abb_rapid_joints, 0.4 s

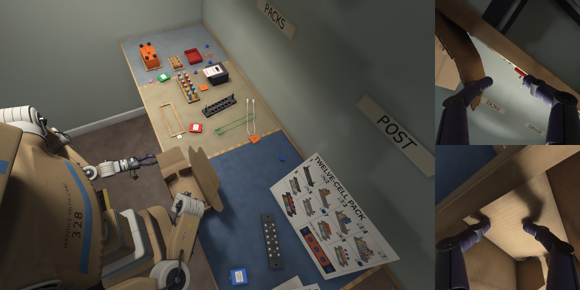R joints 59 7 -75 70 -66 -32 -11, 421 -30 869, 18 26 -95, -84 54 -1, 48, tips 0 -33 146, 0 31 146. L joints -13 30 -60 96 59 -1 -27, 349 245 876, 98 -4 -22, -11 78 -61, 45, tips 0 31 146, 0 -30 146. Torso joints 602. Base. Camera 382 -319 1869, 24 44 -86, 90 -43 3
T_ROB_R: MoveAbsJ [58.8,7.5,-75.4,70.4,-66.0,-31.5,-11.0], vmax, fine, tool0;
T_ROB_R: g_MoveTo 47.9;
T_ROB_R: Set_thumb [0.0,-33.5,146.3];
T_ROB_R: Set_index [0.0,31.0,145.7];
T_ROB_L: MoveAbsJ [-12.7,29.7,-60.4,95.6,58.8,-1.5,-26.9], vmax, fine, tool0;
T_ROB_L: g_MoveTo 44.5;
T_ROB_L: Set_thumb [0.0,31.4,146.2];
T_ROB_L: Set_index [0.0,-29.7,146.5];
Set_torso [602.5];
Set_base [0.0,0.0,0.0];

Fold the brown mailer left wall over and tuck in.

T_ROB_R: MoveAbsJ [58.1,7.2,-76.1,68.8,-64.6,-31.0,-12.6], vmax, fine, tool0;
T_ROB_R: g_MoveTo 73.0;
T_ROB_R: Set_thumb [0.0,-40.2,147.6];
T_ROB_R: Set_index [0.0,48.1,148.2];
T_ROB_L: MoveAbsJ [-11.5,36.6,-60.2,111.1,51.4,-11.8,-23.3], vmax, fine, tool0;
T_ROB_L: g_MoveTo 46.3;
T_ROB_L: Set_index [0.0,-31.3,146.5];
Set_base [0.1,-0.1,0.0];
